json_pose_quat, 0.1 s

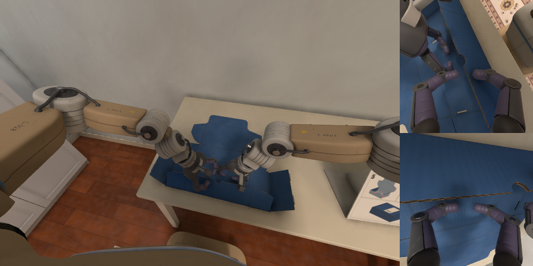R 409 -30 788, 8 29 -95, 0 96 29, 24, tips 0 -20 130, 0 20 131. L 361 29 840, 6 -54 -84, -88 36 -30, 23, tips 0 19 129, 0 -20 131. Base. Camera 118 18 1371, 65 15 -75, 22 -98 0
{"right": {"position": [0.409, -0.030, 0.788], "rotation": [0.039, 0.005, 0.988, 0.147], "gripper": 0.024, "thumb": [0.000, -0.020, 0.130], "index": [0.000, 0.020, 0.131]}, "left": {"position": [0.361, 0.029, 0.840], "rotation": [0.118, 0.502, -0.818, 0.255], "gripper": 0.023, "thumb": [0.000, 0.019, 0.129], "index": [0.000, -0.020, 0.131]}, "base": [0.000, 0.000, 0.000]}

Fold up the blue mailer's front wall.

{"right": {"position": [0.407, -0.031, 0.781], "rotation": [0.035, 0.006, 0.987, 0.156], "gripper": 0.031, "thumb": [0.000, -0.026, 0.133], "index": [0.000, 0.021, 0.131]}, "left": {"position": [0.372, 0.030, 0.833], "rotation": [0.115, 0.502, -0.818, 0.255], "gripper": 0.022, "thumb": [0.000, 0.018, 0.129], "index": [0.000, -0.021, 0.131]}}
